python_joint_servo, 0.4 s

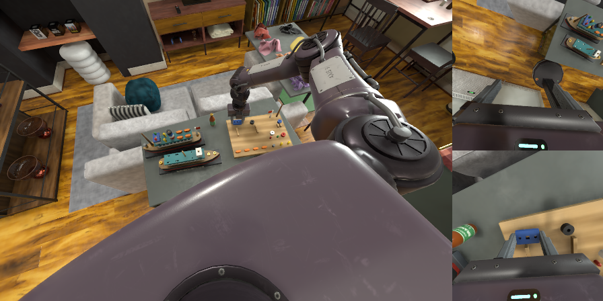R joints 80 43 -123 68 -50 7 -31, 513 -355 46, -1 0 -100, -48 -88 0, 48. L joints 12 139 3 119 -77 49 120, 348 383 499, 0 0 -100, 0 -100 0, 110. Torso joints 876. Base. Head -31 65. Camera 108 -32 747, 36 -22 -90, -52 -85 0
right.servo_j([1.402, 0.754, -2.151, 1.189, -0.877, 0.125, -0.550])
right.gripper.move(0.048)
left.servo_j([0.205, 2.420, 0.050, 2.068, -1.345, 0.861, 2.102])
left.gripper.move(0.110)
torso.move(0.876)
base.move(0.000, 0.000, 0.000)
head.move(-0.548, 1.127)

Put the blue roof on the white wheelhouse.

right.servo_j([1.471, 0.800, -2.089, 1.407, -0.978, 0.024, -0.188])
right.gripper.move(0.044)
left.servo_j([0.205, 2.426, 0.052, 2.062, -1.349, 0.868, 2.096])
torso.move(0.874)
